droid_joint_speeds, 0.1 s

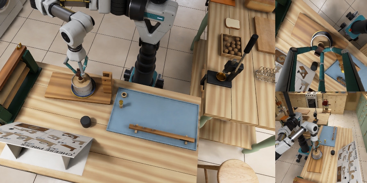R joints 108 70 -82 136 105 -104 -35, 432 -294 183, 2 -6 -100, -20 98 -7, 17, tips 0 -21 199, 8 9 197, -8 9 197. Torso joints 290. Base. Camera 934 81 1079, -48 -6 -88, -26 96 8

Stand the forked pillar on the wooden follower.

[-0.07, 0.02, -0.03, 0.02, -0.08, 0.05, -0.02, 0.99, 0.000, 0.000, 0.000, 0.000, 0.000, 0.000, 0.000, 0.000, 0.000, 0.000, 0.000, 0.000, 0.00]
